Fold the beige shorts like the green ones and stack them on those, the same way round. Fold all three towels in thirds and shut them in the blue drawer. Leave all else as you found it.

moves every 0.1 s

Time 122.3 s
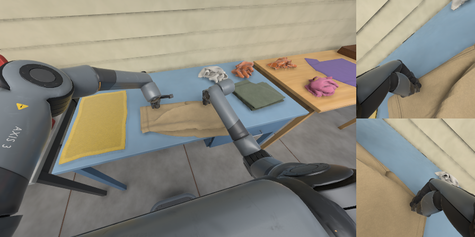C552 R541639394500600500474500597000t515544623i524550625m506549625r487547621e573615288 L464640385500600500526500403000t515455623i524450625m506450625r487453621e428542301 E486552

R500505499 L500505500
R500504500 L501504499
R500503500 L500503499
L500503500
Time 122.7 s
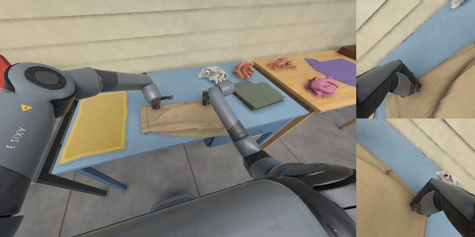C552 R541640394500600500474500597000t515544623i524549625m506549625r487547621e573615288 L464641385500600500526500403000t515455623i524449625m506450625r487453621e429543301 E486552

hold
R500503500
L500503500
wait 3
R500503500
L500502500
hold
hold
R499504502 L500503502
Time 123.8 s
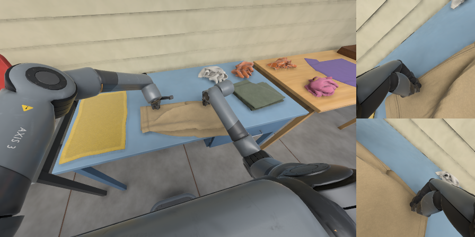C552 R541640394500600500474500597000t515544623i524549625m506549625r487547621e573615288 L464641386500600500526500403000t515455623i524450625m506451625r487453621e429543301 E486552

R498503507 L499503506
R496503512500499500500 L498502510500499499500
R496503515 L497503512
R496503515499499500500 L497503512500499500500
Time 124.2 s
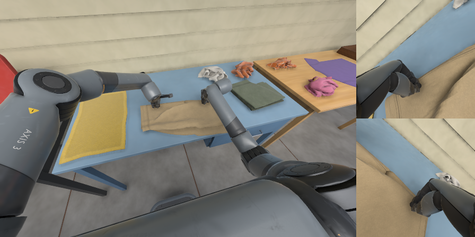C552 R540640399500600500473500596000t515543623i524549625m506548625r487547621e571614292 L463641390500600500527500404000t515455623i524450625m506451625r487453621e429546302 E486552

R496503514499499500500 L497503512
R496503514500499500500 L497503512500499500500
R496503515 L497503512
R495503515500499500500 L497503512500499500500
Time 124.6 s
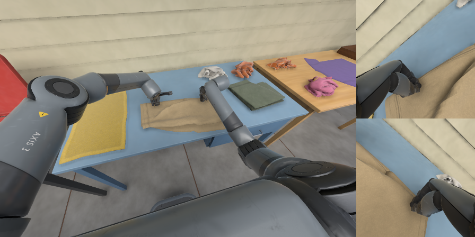C552 R538640405500600500472500596000t515543623i524549625m506548625r487547621e569611297 L462642394500600500528500404000t515455623i524450625m506451625r487453621e431550302 E486552

R495503514 L497503512
R496503514500499500500 L497503512500499500500
R496504515 L497503512
R496503515500499500500 L497503512500499500500
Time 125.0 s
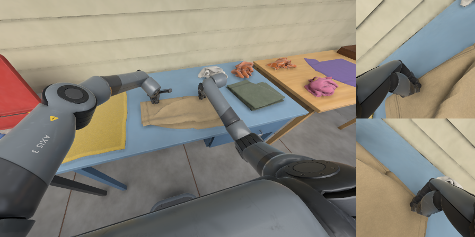C552 R536640411501600500470500596000t515543623i524549625m506548625r487547621e566608302 L461641399500600500529500404000t515455623i524450625m506451625r487453621e434555303 E486552

R495503514 L497504512
R495504514500499500500 L498504512500499500500
R495504514 L498503512
R497503512500499500500 L498503510
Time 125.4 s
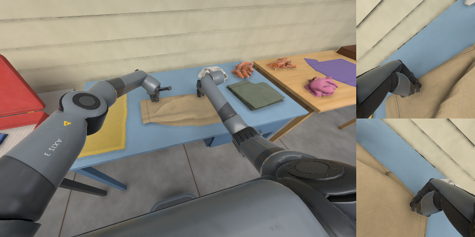C552 R534640416501600500469500595000t515543623i524549625m506548625r487547621e563605307 L460642403500600500531500405000t515455623i524450625m506451625r487453621e438560302 E486552

R498503507 L498504506
R499504503
hold
hold
R500504501
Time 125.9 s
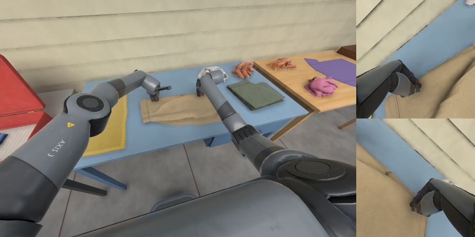C552 R534640417501600500469500595000t515543623i524549625m506548625r487547621e562603309 L460642404500600501531501405000t515455623i524450625m506451625r487453621e440562302 E486552

R500503500
R500495498
R501486495
R502482482
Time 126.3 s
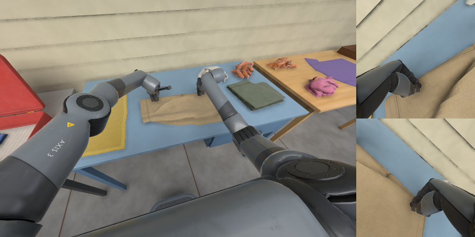C552 R534636415501600500469500595000t515544623i524549625m506548625r487547621e563604307 L460642404500600501531501405000t515455623i524450625m506451624r487453621e440562302 E486552

R503484467
R505490458
R506496455499501500500
R505499453t502499500i500502500m500503499r500504500
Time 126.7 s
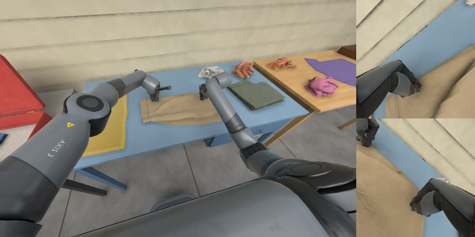C552 R536632396501600501470500595000t515544623i524550625m506549625r487547621e570612295 L460642404500600501531501405000t515455623i524450625m506451624r487453621e440562302 E486552

R505501452499501500500
R506505454499502500500
R505511458499502500500t502511496i499493497m500497499
R504517470499502500500t501510497i499493498m500497499
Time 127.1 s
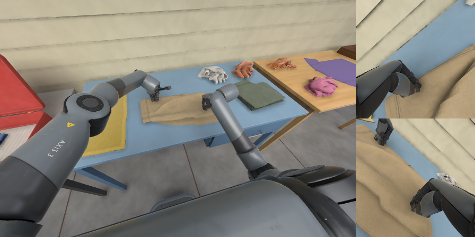C552 R539635377501600501472499596000t516543623i524552625m506551625r487551621e576619278 L460642404500600501531501405000t515455623i524450625m506451625r487453621e440562302 E486552

R502519482499502500500t501503499i500497499m500499500
R500514492t501501499i500498499
R500506498t501507498i499492497m500494499r500496500
Rt503518493i499486495m500491497
